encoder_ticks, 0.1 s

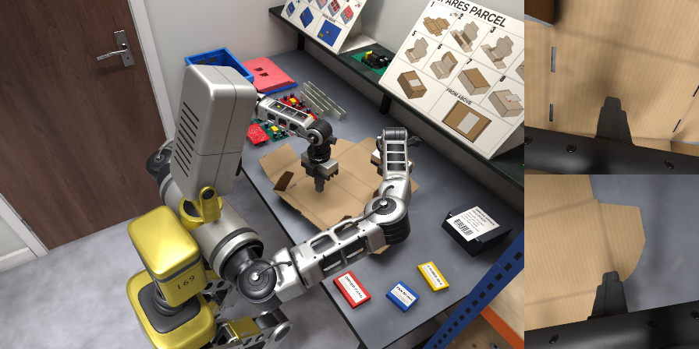R joints 107 19 -109 61 -78 75 -143, 616 -131 52, 25 1 -97, 6 -100 0, 0. L joints 105 17 -98 91 -74 78 -104, 439 -5 33, 0 -14 -99, 7 -99 14, 0. Torso joints 230. Base. Camera -149 -515 876, 41 57 -71, 80 -60 -3
3267,2262,812,2741,1156,2903,418,0,3238,2244,931,3083,1209,2941,862,0,230,0,0,2048

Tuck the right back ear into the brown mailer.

3269,2284,810,2759,1151,2897,413,1,3238,2246,931,3084,1207,2938,862,0,230,0,0,2048
